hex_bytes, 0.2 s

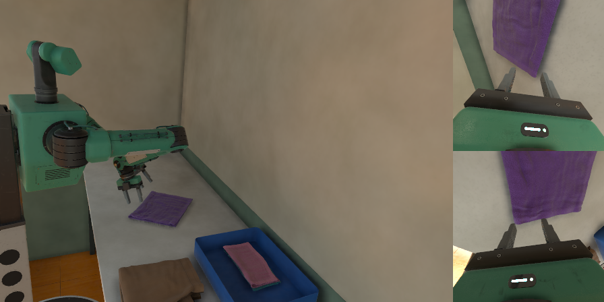R -373 797 1446, 29 96 -4, 95 -29 -10, 55. L -371 810 1680, 66 75 -9, -74 66 9, 55. Base. Camera 889, 3 32 95, 99 -11 0

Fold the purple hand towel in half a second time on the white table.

80B8A57E886584970280184779D7BA70079071E802800800800
